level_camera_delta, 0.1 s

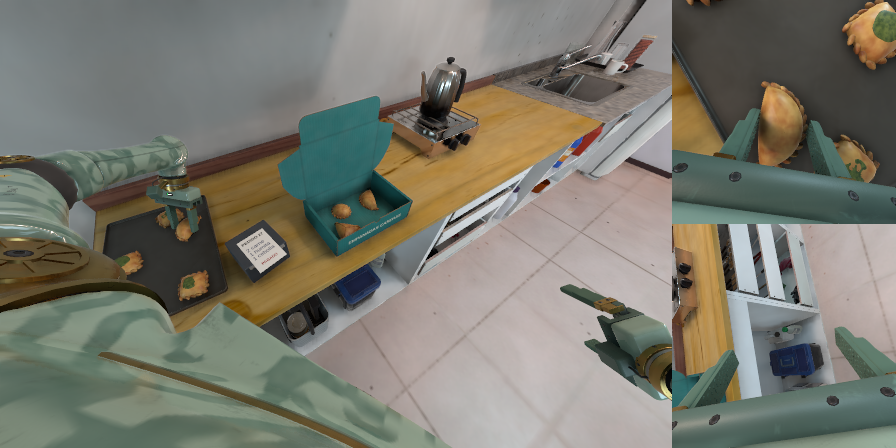R 474 445 138, 16 68 72, 43 61 -67, 110. L -453 517 426, -10 91 -41, -98 -1 20, 53. Base. Head 28 50. Camera 552, 0 77 64, 100 0 0

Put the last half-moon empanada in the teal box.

R500500499 L507468497502507498498 B500500500
